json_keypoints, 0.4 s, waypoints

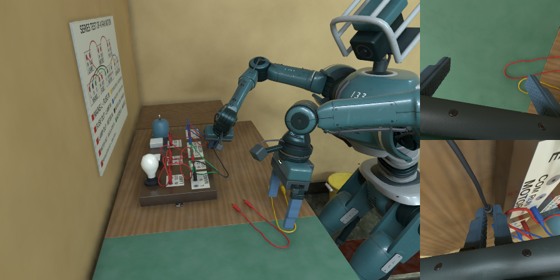R 530 -306 46, 24 -60 -76, 97 15 19, 11. L 443 358 174, 19 0 -98, 0 -100 0, 110. Base. Camera 641 956 595, -8 -92 -38, -99 10 -5
{"right": {"points": [500.6, -233.4, 137.2, 514.4, -308.1, 43.1, 544.6, -303.6, 49.0]}, "left": {"points": [421.2, 358.4, 292.2, 443.3, 292.8, 174.5, 443.7, 422.8, 174.0]}, "base": [0.0, 0.0, 0.000]}

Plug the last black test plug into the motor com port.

{"right": {"points": [501.4, -250.2, 160.6, 532.3, -303.6, 57.2, 551.0, -303.7, 64.9]}, "left": {"points": [421.2, 358.1, 291.9, 443.3, 292.6, 174.2, 443.6, 422.6, 173.7]}, "base": [-0.1, 0.0, 0.000]}
